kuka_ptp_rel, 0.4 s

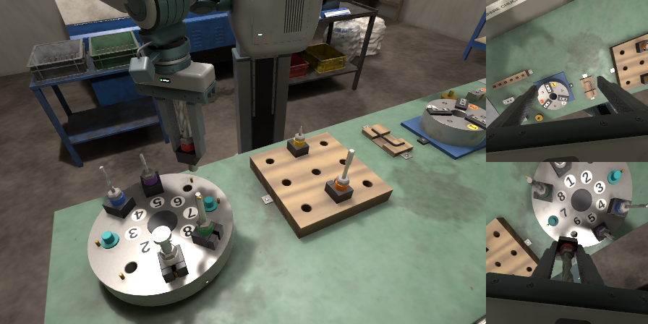R joints 122 48 -124 101 -71 77 75, 603 -325 143, 1 1 -100, -50 -87 -1, 40. L joints 126 43 -110 81 114 -100 35, 638 347 315, 0 0 -100, 0 -100 0, 128. Torso joints 691. Camera 1037 -289 481, -73 12 -67, 19 98 -3

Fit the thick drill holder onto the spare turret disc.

R: PTP_REL {A1 -4.20, A2 1.92, A3 2.16, A4 0.42, A5 -3.54, A6 -0.20, A7 1.10}
R: GRIP(29.4)
L: PTP_REL {A1 0.05, A2 0.05, A3 0.01, A4 0.11, A5 0.01, A6 0.00, A7 0.06}
